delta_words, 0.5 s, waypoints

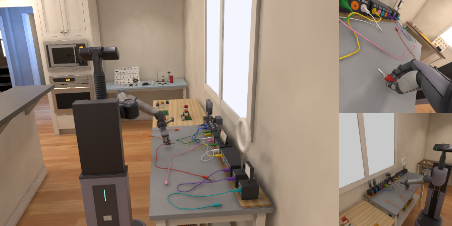R -36 740 1724, 19 98 2, 9 0 -100, 8, tips 13 28 104, 19 49 105, 4 49 105, -11 45 102. Base. Camera 1582, -1 29 96, 100 4 0

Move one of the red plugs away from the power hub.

R right 2 down 26 near 4 ccw 1 close 8t502522491i498486494m500495497r500497499 B500500500
